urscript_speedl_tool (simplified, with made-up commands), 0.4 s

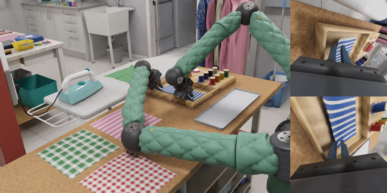R 203 676 1413, 44 77 47, 52 -64 56, 14. L 49 676 1558, 44 77 47, 53 -64 56, 14. Base. Camera 706, -2 42 91, 100 5 0

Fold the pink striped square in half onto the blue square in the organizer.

right: speedl(in_tool([0.000, -0.009, -0.066, 0.00, 0.00, 0.00]), a=5)
right: rq_move(222)
left: speedl(in_tool([0.000, -0.010, -0.065, 0.00, 0.00, 0.00]), a=5)
left: rq_move(222)
set_base([0.000, 0.000, 0.000])
